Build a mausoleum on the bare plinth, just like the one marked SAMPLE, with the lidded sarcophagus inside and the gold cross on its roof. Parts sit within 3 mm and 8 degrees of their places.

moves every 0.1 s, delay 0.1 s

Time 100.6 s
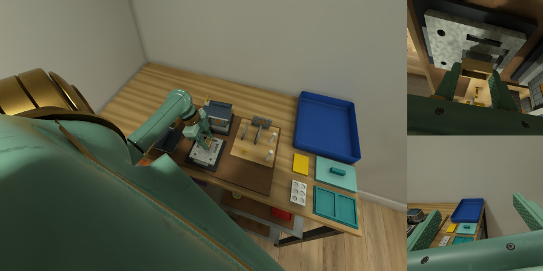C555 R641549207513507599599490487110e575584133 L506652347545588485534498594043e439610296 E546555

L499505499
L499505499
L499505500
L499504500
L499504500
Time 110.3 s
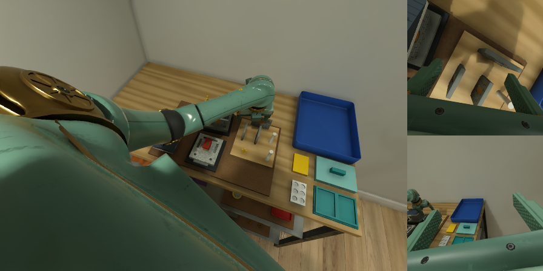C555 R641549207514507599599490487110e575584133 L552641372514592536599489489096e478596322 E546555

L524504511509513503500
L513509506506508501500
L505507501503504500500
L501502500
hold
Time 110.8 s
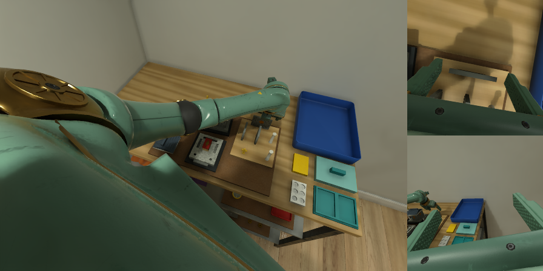C555 R641549207514507599599490487110e575584133 L563643378517587547594500465096e487590324 E546555

hold
hold
L499506500
L499512499
L499516499500500499500
L499517499
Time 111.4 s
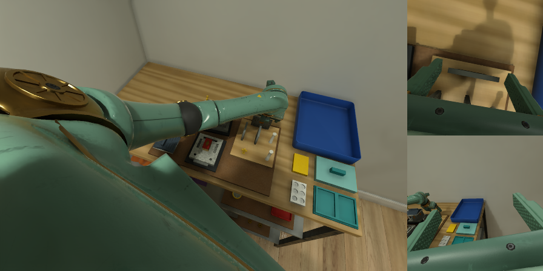C555 R641549207513507599599490487110e575584133 L563647378518586547594499465096e487591323 E546555

L499514499
L500509499
L500504500
hold
hold
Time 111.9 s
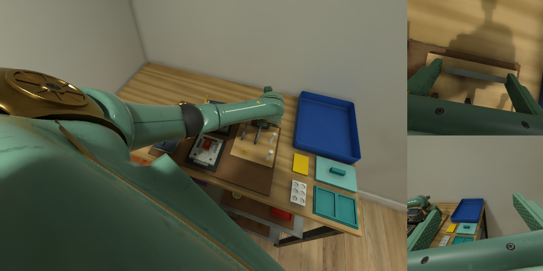C555 R641549207513507599599490487110e575584133 L563652378518586547594499465096e488591322 E546555

L500500500500499500475
hold
L500499499
hold
L499498500
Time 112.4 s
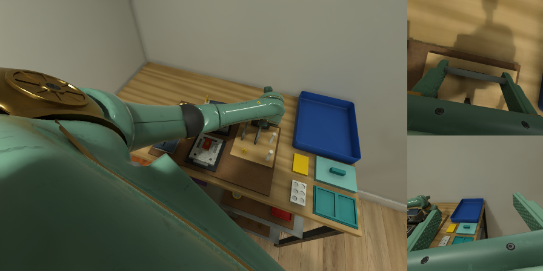C555 R641549207513507599599490487110e575584133 L563652377518586547594499466079e488591322 E546555

L499491501
L500482500
L500469500
L498460500
L491460498
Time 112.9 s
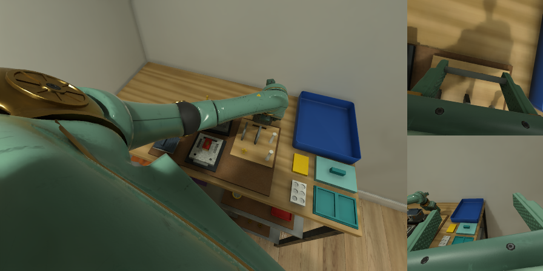C555 R641549207513507599599490487110e575584133 L563642377518586547594499466079e486591323 E546555

L483464494
L470474490
L460483487
L453491484e457515495
L451496483
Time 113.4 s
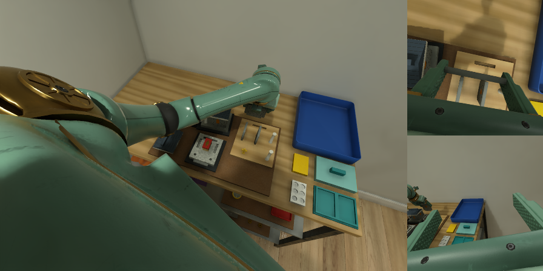C555 R641549207513507599599490487110e575584133 L548627372519586548594498466079e472594326 E546555

L451498483
L451499483
L451501483
L452503483
L457510484e455494489
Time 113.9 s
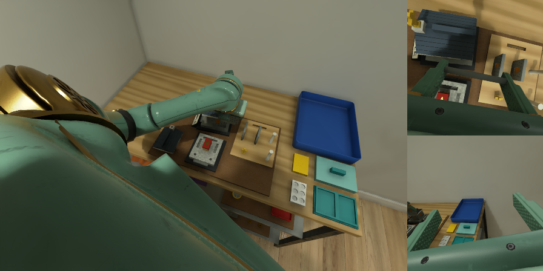C555 R641549207513507599599490487110e575584133 L522626362519586548594499466079e445597322 E546555

L464519486
L476528491
L487533495
L494529498
L498521499
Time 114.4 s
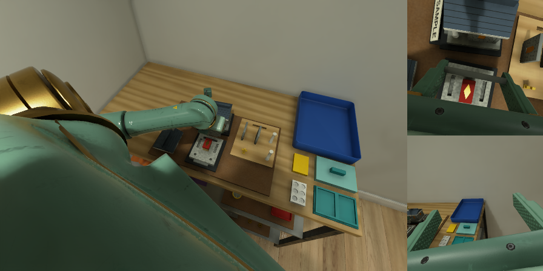C555 R641549207513507599599490487110e575584133 L508640357518586547594499466079e427595316 E546555

L500511499
hold
hold
hold
L500501500
L500503501
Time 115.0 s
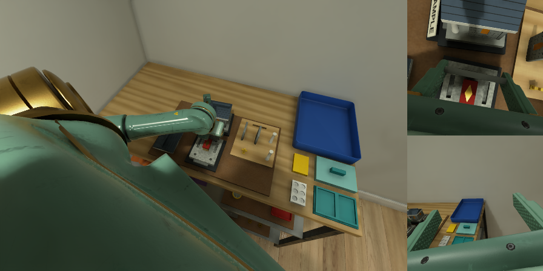C555 R641549207513507599599490487110e575584133 L508644357518586547594499466079e427595315 E546555

L500504501
L500504500
L500504500
L500504499
L500504499
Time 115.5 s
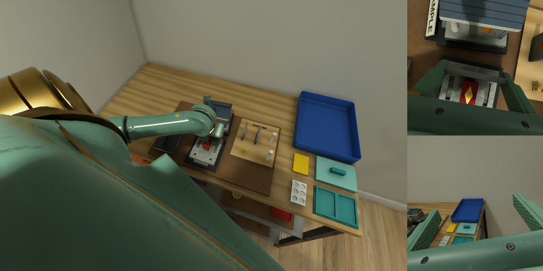C555 R641549207513507599599490487110e575584133 L508646357518586547594499466079e427596315 E546555

L499505499
L499504500
L500502500
hold
hold
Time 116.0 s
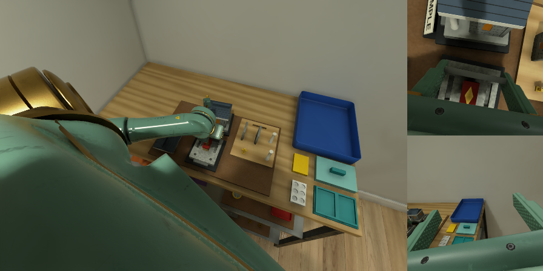C555 R641549207513507599599490487110e575584133 L508648357518586547594499466079e427596314 E546555

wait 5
L500499500500500500514
L500499500500500500512
hold
hold
L500496500
L500489500
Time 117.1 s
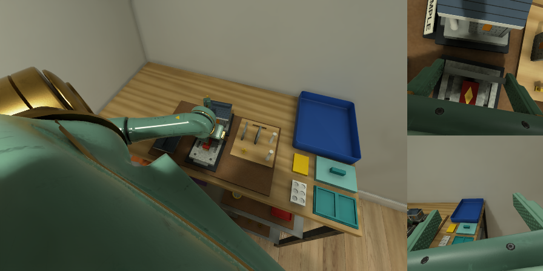C555 R641549207513507599599490487110e575584133 L508648357518586547594499466091e427596315 E546555

L500482500
L502477500e501499502
L509480502499500500492
L519488505
L530495508499500500465
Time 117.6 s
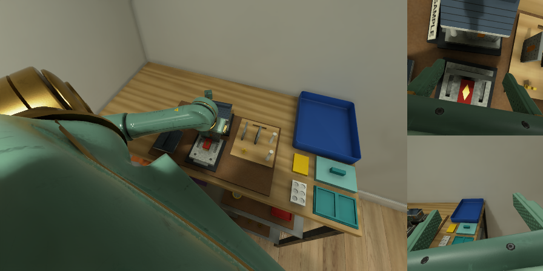C555 R641549207513507599599490487110e575584133 L510639357518587547594499466083e429596316 E546555

L539500509
L544501509499500501476
L545501509
L543503508
L537504508500501500500
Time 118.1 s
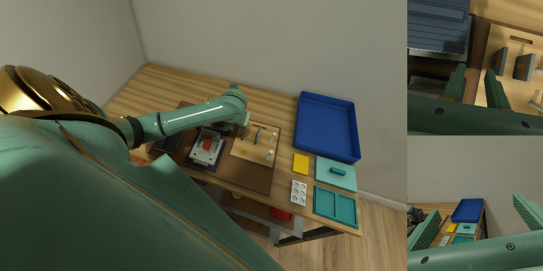C555 R641549207514507599599490487110e575584133 L531638362517588545594499466030e452601319 E546555

L528506506
L516510503
L506510501500500499500
L501504500
hold
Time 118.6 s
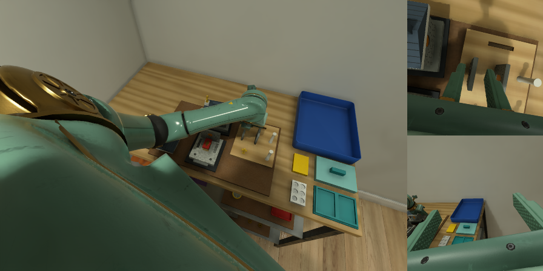C555 R641549207514507599599490487110e575584133 L544642365517588545594499465030e465600320 E546555

L500500500500500500500
hold
hold
L499505500
L498512500
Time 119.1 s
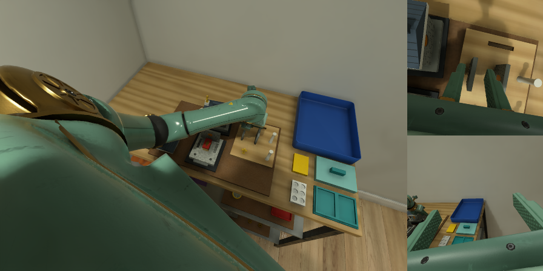C555 R641549207513507599599490487110e575584133 L544643365517588544594499465030e465600320 E546555

L499516500
L499517500
L499514500
L500509499
L500504499
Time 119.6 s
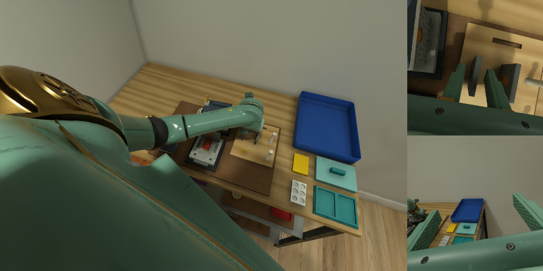C555 R641549207513507599599490487110e575584133 L544651365517588544594499466030e465601319 E546555

hold
hold
L499500500499500500470
hold
hold
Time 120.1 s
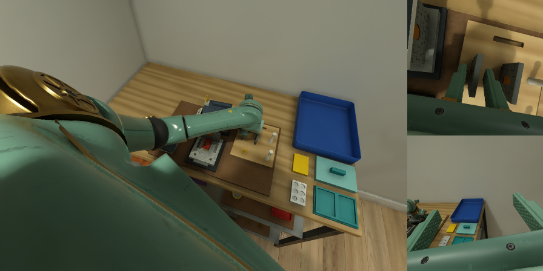C555 R641549207513507599599490487110e575584133 L544652365517588544594499466010e465601319 E546555

hold
L500498500
L500490500e502501498
L499480500
L492470498
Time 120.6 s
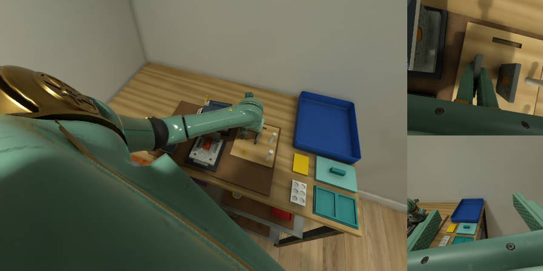C555 R641549207513507599599490487110e575584133 L544649365517588544594499465007e465601319 E546555

L482464496
L470465492
L460470489500499501500
L454475488
L452478487e457496496
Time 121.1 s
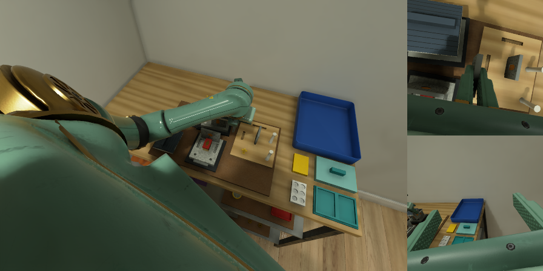C555 R641549207513507599599490487110e575584133 L529632361517588544594499466007e453601319 E546555

L452479486e455492495
L453481487e455487496
L454487487e453483495
L459496488e456481493
L469511491e464485489
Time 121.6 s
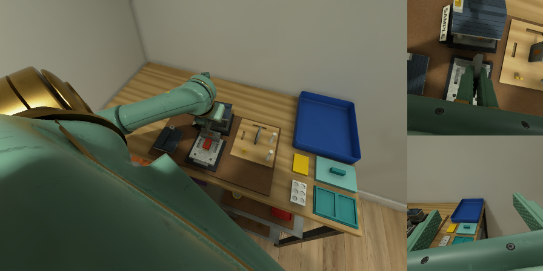C555 R641549207513507599599490487110e575584133 L504622353517588544594499465007e428595317 E546555

L480526494500500500500e476494486
L489537497e486502484
L496542499
L499535499
L499525498
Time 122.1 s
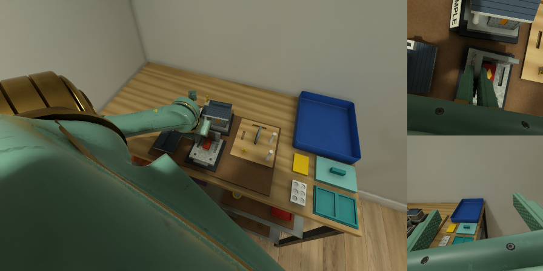C555 R641549207513507599599490487110e575584133 L496639351517588544594499465007e416592310 E546555

L500512498
L500503500
hold
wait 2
L501500502
L502501504
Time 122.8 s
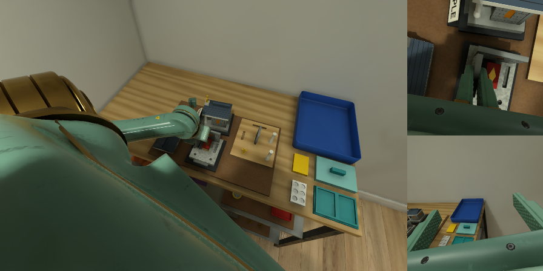C555 R641549207513507599599490487110e575584133 L496644351517588544594499465007e416593308 E546555

L502502503
L501503501
L500503500
L500504499
L500504499
